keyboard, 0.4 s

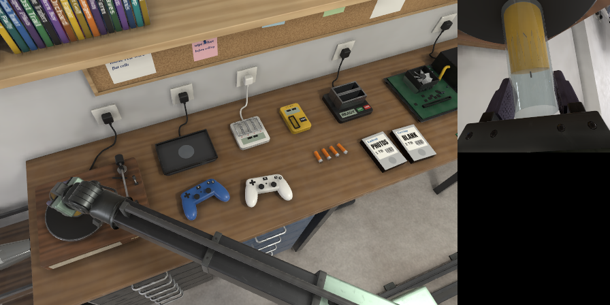R -470 845 363, -71 64 30, -39 0 -92, 55. Base. Camera 1018, 1 85 52, 100 -2 0

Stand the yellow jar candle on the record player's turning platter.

> f1 z37
